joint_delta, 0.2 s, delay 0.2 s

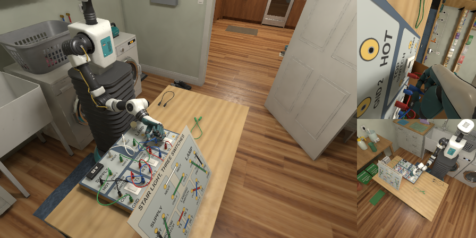R joints 21 6 92 -19 -48 -47, 611 -367 80, 44 -77 -47, 87 50 -1, 1, tips 18 36 106, 18 58 107, 6 46 62, -10 43 55, -22 42 50. Torso joints 367. Base. Camera 961 -917 830, -29 68 -67, 91 41 3

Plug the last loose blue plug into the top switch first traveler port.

R497501493499509506499t501507497i501492495m500500500r500501500l501500500 B500500500
